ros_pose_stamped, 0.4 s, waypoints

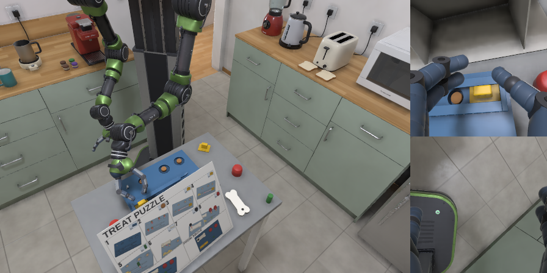R 278 -205 720, 32 -22 -92, 21 -93 29, 126, tips 0 -75 146, 12 74 147, -12 74 147. L 658 135 976, 51 64 -57, 63 -73 -26, 28, tips 0 24 145, 12 -20 146, -12 -24 147. Base. Camera 1149 434 1826, -70 -9 -71, -16 99 4
right_pose: {position: {x: 0.2778, y: -0.2052, z: 0.7204}, orientation: {x: 0.972, y: 0.129, z: 0.147, w: 0.130}}
right_gripper: {position: 0.1261}
right_thumb: {thumb_x: 0.0000, thumb_y: -0.0749, thumb_z: 0.1456}
right_index: {index_x: 0.0115, index_y: 0.0737, index_z: 0.1467}
right_middle: {middle_x: -0.0115, middle_y: 0.0737, middle_z: 0.1467}
left_pose: {position: {x: 0.6580, y: 0.1351, z: 0.9763}, orientation: {x: -0.848, y: -0.254, z: -0.382, w: 0.265}}
left_gripper: {position: 0.0283}
left_thumb: {thumb_x: 0.0000, thumb_y: 0.0237, thumb_z: 0.1450}
left_index: {index_x: 0.0115, index_y: -0.0197, index_z: 0.1456}
left_middle: {middle_x: -0.0115, middle_y: -0.0237, middle_z: 0.1469}
base: {forward: 0.0000, left: 0.0000, turn_left: 0.000}

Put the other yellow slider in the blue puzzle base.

right_pose: {position: {x: 0.2780, y: -0.2053, z: 0.7203}, orientation: {x: 0.972, y: 0.129, z: 0.147, w: 0.130}}
right_thumb: {thumb_x: 0.0000, thumb_y: -0.0748, thumb_z: 0.1456}
right_index: {index_x: 0.0115, index_y: 0.0736, index_z: 0.1468}
right_middle: {middle_x: -0.0115, middle_y: 0.0736, middle_z: 0.1468}
left_pose: {position: {x: 0.6584, y: 0.1351, z: 0.9815}, orientation: {x: -0.847, y: -0.254, z: -0.383, w: 0.266}}
left_gripper: {position: 0.0316}
left_thumb: {thumb_x: 0.0000, thumb_y: 0.0251, thumb_z: 0.1460}
left_index: {index_x: 0.0115, index_y: -0.0238, index_z: 0.1469}
left_middle: {middle_x: -0.0115, middle_y: -0.0245, middle_z: 0.1469}
base: {forward: -0.0001, left: 0.0000, turn_left: 0.000}
